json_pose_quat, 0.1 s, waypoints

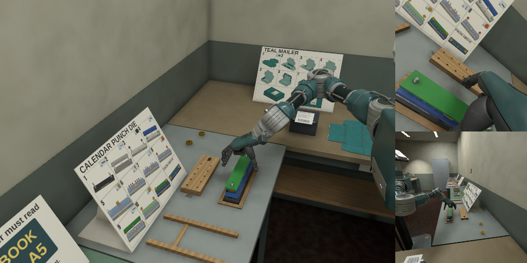R 490 -206 883, 0 2 -100, 98 -18 0, 96, tips 15 -12 123, 23 105 124, 6 105 125, -10 41 66, -21 39 60. Base. Camera 459 885 1632, 15 -86 -49, -99 -17 0
{"arm": {"position": [0.490, -0.206, 0.883], "rotation": [0.008, -0.769, -0.639, -0.007], "gripper": 0.096, "thumb": [0.015, -0.012, 0.123], "index": [0.023, 0.105, 0.124], "middle": [0.006, 0.105, 0.125], "ring": [-0.010, 0.041, 0.066], "little": [-0.021, 0.039, 0.060]}, "base": [0.000, 0.000, 0.000]}

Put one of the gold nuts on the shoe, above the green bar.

{"arm": {"thumb": [0.015, -0.011, 0.123], "index": [0.024, 0.105, 0.125], "middle": [0.006, 0.104, 0.125]}}
